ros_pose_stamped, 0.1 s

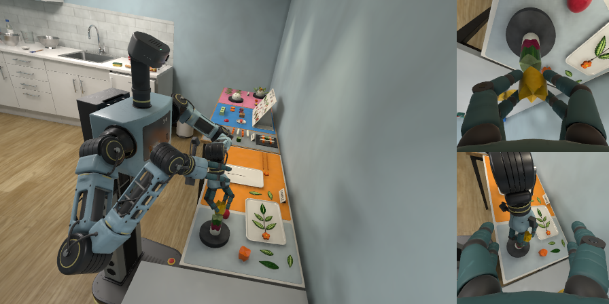R 371 -108 357, 32 74 -59, 93 -13 34, 112, tips 19 -66 131, 19 66 131, -19 66 131, -19 -66 131. L 415 -46 168, 31 -31 -90, 72 70 1, 29, tips 19 22 131, 19 -22 131, -19 -22 131, -19 23 131. Base. Camera 537 -728 827, -16 85 -51, 95 27 15
right_pose: {position: {x: 0.3714, y: -0.1085, z: 0.3574}, orientation: {x: -0.623, y: -0.640, z: -0.420, w: 0.161}}
right_gripper: {position: 0.1117}
right_thumb: {thumb_x: 0.0186, thumb_y: -0.0658, thumb_z: 0.1312}
right_index: {index_x: 0.0186, index_y: 0.0657, index_z: 0.1312}
right_middle: {middle_x: -0.0186, middle_y: 0.0657, middle_z: 0.1312}
right_ring: {ring_x: -0.0186, ring_y: -0.0657, ring_z: 0.1312}
left_pose: {position: {x: 0.4148, y: -0.0461, z: 0.1676}, orientation: {x: 0.379, y: 0.898, z: -0.083, w: 0.205}}
left_gripper: {position: 0.0285}
left_thumb: {thumb_x: 0.0190, thumb_y: 0.0224, thumb_z: 0.1308}
left_index: {index_x: 0.0186, index_y: -0.0223, index_z: 0.1307}
left_middle: {middle_x: -0.0186, middle_y: -0.0224, middle_z: 0.1308}
left_ring: {ring_x: -0.0186, ring_y: 0.0227, ring_z: 0.1310}
base: {forward: 0.0000, left: 0.0000, turn_left: 0.000}

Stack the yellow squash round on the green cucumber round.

right_pose: {position: {x: 0.3713, y: -0.1079, z: 0.3575}, orientation: {x: -0.623, y: -0.640, z: -0.421, w: 0.161}}
left_pose: {position: {x: 0.4118, y: -0.0519, z: 0.1683}, orientation: {x: 0.381, y: 0.897, z: -0.087, w: 0.207}}
left_gripper: {position: 0.0136}
left_thumb: {thumb_x: 0.0188, thumb_y: 0.0182, thumb_z: 0.1298}
left_index: {index_x: 0.0186, index_y: -0.0152, index_z: 0.1290}
left_middle: {middle_x: -0.0186, middle_y: -0.0154, middle_z: 0.1291}
left_ring: {ring_x: -0.0186, ring_y: 0.0160, ring_z: 0.1286}
base: {forward: -0.0002, left: 0.0000, turn_left: 0.000}
